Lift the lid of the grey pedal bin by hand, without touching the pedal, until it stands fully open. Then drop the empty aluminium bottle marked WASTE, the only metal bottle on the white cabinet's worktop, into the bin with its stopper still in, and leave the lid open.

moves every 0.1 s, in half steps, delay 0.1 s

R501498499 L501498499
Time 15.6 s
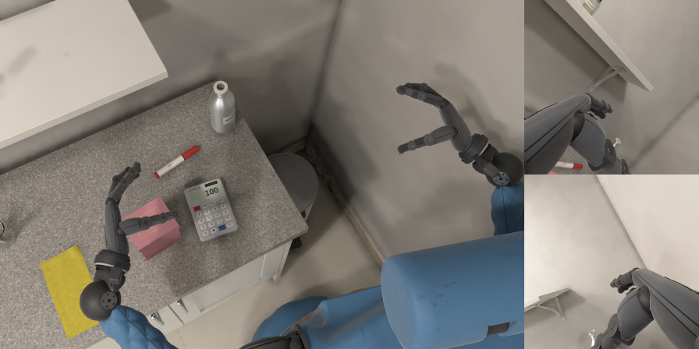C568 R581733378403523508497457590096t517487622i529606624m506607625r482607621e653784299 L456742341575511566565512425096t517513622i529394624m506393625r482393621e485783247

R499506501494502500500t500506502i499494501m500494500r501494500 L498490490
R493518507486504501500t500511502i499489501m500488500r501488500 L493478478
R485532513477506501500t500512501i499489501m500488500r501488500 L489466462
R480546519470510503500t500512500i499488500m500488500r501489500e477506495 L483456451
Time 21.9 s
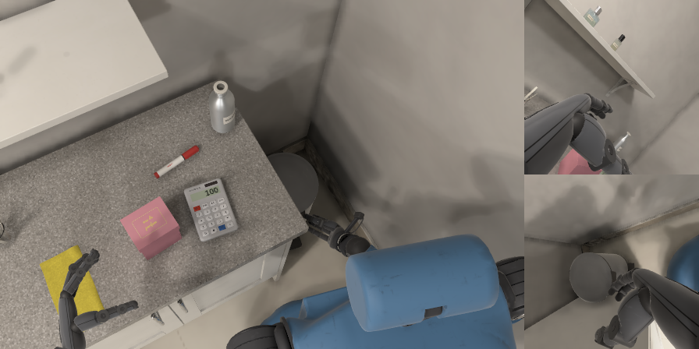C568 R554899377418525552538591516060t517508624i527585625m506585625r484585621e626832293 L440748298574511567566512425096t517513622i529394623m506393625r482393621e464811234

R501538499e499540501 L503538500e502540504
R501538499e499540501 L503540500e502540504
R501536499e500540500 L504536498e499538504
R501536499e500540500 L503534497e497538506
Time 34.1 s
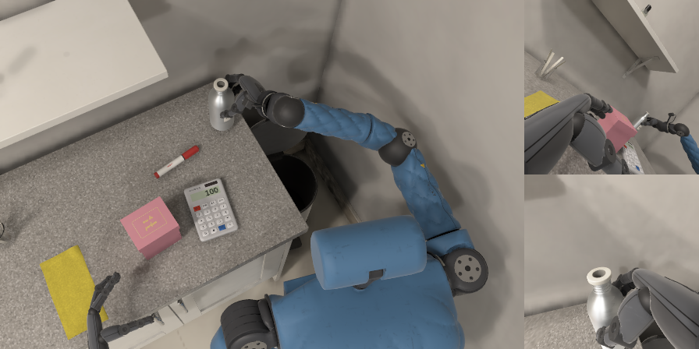C568 R488791422431572498497500600059t516510623i527585624m506584625r485578621e594788388 L440793297574511567566512425096t517513622i529394623m506393625r482393621e465855239

R564464543494518497500t503518499i499490500m500493499e531470504
R577488552491524495500e530490509
R576514551488528492500e529498507
R565540541483530489500
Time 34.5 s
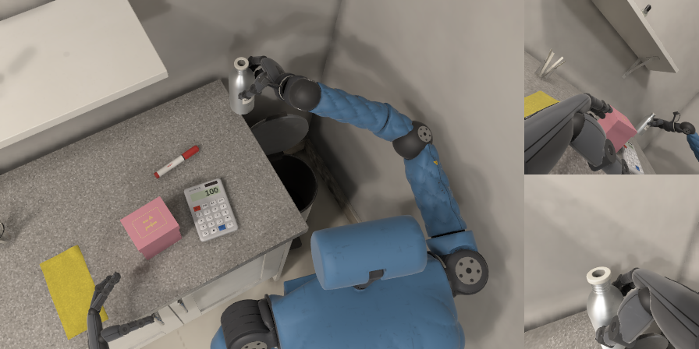C568 R503786433433574505513505599059t517510624i527586625m506584625r485578621e602781390 L440793297574511567565512425096t517513622i529394623m506393625r482393621e465855239

R555556532480530489500
R548570525480528489500
R540582518481526488500
R534590510480524487500
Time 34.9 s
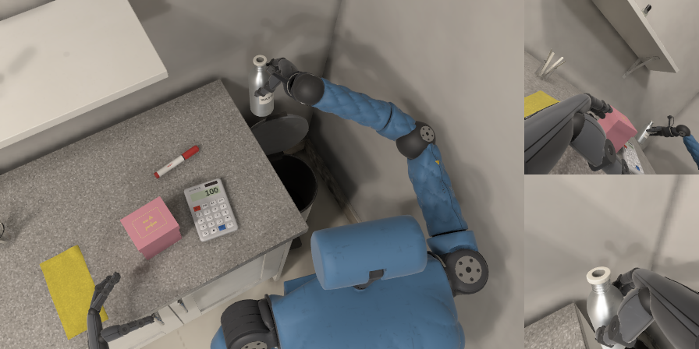C568 R514800440441580507535518592058t517510624i527586625m506584625r485578621e605784391 L440793297574511567566512425096t517513622i529394623m506393625r482393621e465855239

R527596503480520489500e492536503
R523598499483518489500e493538502
R521598495486516492500e492544503
R515598489487514493500e492548500
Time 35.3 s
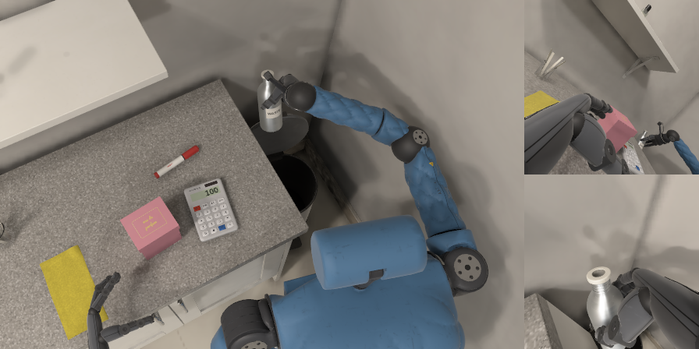C568 R520826441449586504552527581058t517510624i527586625m506584625r485578621e604794392 L440793297574511567566512425096t517513622i529394623m506393625r482393621e465855239

R514600488490512493500e493548499
R512600487490510493500
R512600487491508495500
R511598485496506496500
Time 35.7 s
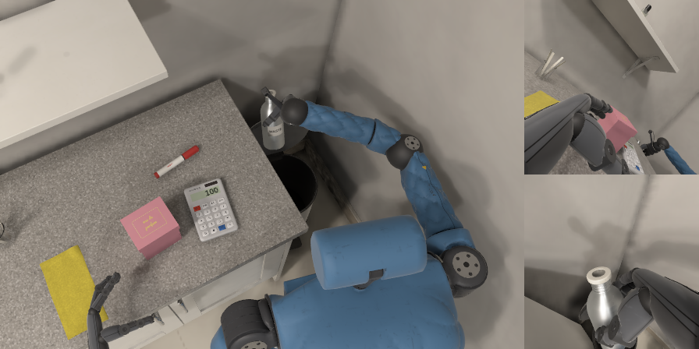C568 R522846439453588501559531575058t517510624i527586625m506584625r485578621e604803392 L440793297574511567566512425096t517513622i529394623m506393625r482393621e465855239

R511598483498504496500
R511598483
R512598481501502499500
R512598481503500500500
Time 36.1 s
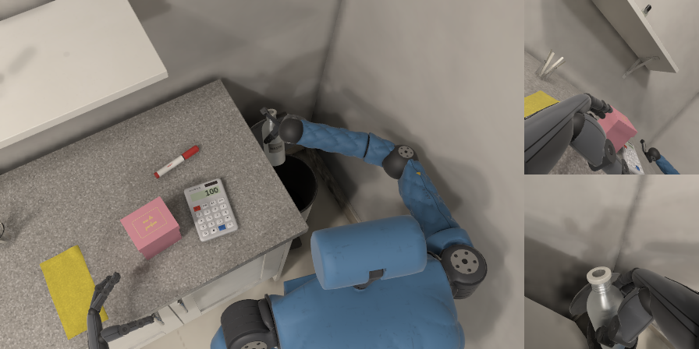C568 R524869435456590501562530573058t517510624i527586625m506584625r485578621e604815390 L440793297574511567566512425096t517513622i529394623m506393625r482393621e465855239

R512598481506498500500
R515600481507496501500e506550484
R515600481510496501500e509548484
R516598482511494502500e508550480
